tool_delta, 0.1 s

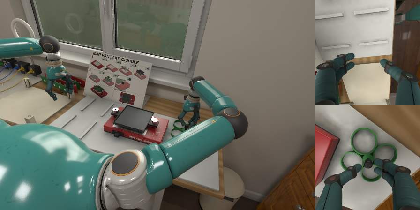R 221 560 674, 0 100 0, 95 0 32, 28, tips 0 -22 145, 12 23 146, -12 23 146. L -417 462 696, 0 100 0, -42 0 -91, 60, tips 0 39 145, 12 -38 146, -12 -39 146. Base. Camera 636, 6 56 82, 99 -11 0

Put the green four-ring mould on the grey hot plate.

R500499512500500500492t500502500i500499500m500499500 L500500500500500500501t500501500i500500500m500500500 B500500500
